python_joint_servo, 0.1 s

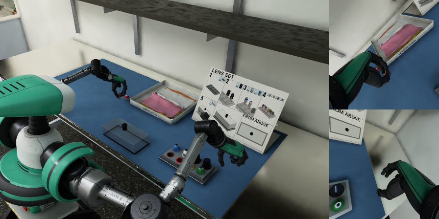R joints 113 87 -84 98 -117 84 -129, 507 -540 143, 4 -2 -100, 74 -67 4, 45, tips 15 17 125, 24 77 125, 6 77 125, -10 40 66, -21 39 60. L joints 85 49 -55 102 60 -85 37, 591 190 123, 4 1 -100, -99 13 -4, 16, tips 15 -30 124, 24 -60 125, 6 -62 125, -10 -43 56, -22 -42 51. Torso joints 207. Base. Camera -241 -873 906, 62 55 -55, 66 -75 0
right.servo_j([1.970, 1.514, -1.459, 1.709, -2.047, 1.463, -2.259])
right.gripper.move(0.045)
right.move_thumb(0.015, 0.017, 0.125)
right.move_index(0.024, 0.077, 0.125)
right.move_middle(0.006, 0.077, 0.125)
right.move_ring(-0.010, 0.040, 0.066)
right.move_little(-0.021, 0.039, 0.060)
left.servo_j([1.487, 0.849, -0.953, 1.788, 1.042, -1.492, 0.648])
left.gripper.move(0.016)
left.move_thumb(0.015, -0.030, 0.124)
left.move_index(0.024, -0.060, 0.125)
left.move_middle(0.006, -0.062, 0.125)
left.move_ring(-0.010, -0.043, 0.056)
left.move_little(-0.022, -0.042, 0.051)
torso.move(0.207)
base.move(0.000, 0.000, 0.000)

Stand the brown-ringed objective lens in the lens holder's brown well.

right.servo_j([1.963, 1.521, -1.451, 1.649, -2.023, 1.419, -2.349])
right.move_ring(-0.010, 0.041, 0.066)
right.move_little(-0.022, 0.039, 0.059)
left.servo_j([1.491, 0.773, -0.963, 1.810, 1.037, -1.496, 0.653])
left.gripper.move(0.001)
left.move_thumb(0.016, -0.041, 0.121)
left.move_index(0.022, -0.053, 0.123)
left.move_middle(0.006, -0.058, 0.124)
left.move_ring(-0.010, -0.043, 0.055)
left.move_little(-0.021, -0.041, 0.051)
